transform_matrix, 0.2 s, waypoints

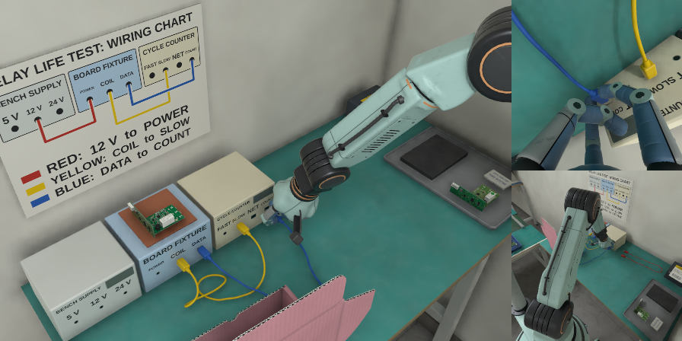R 545 231 846, 43 2 -90, 85 33 41, 20, tips 0 28 103, 9 6 142, -15 -2 144. Base. Camera -19 764 1681, 57 -48 -67, -64 -77 0
matrix: -0.309 0.850 0.427 0.545 0.943 0.333 0.019 0.231 -0.125 0.408 -0.904 0.846; gripper: 0.020; thumb: 0.000 0.028 0.103; index: 0.009 0.006 0.142; middle: -0.015 -0.002 0.144
base: 0.000 0.000 0.000

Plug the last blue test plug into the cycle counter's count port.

matrix: -0.308 0.850 0.427 0.551 0.943 0.332 0.020 0.228 -0.125 0.409 -0.904 0.843; gripper: 0.005; index: -0.010 0.000 0.130; middle: 0.006 -0.001 0.134
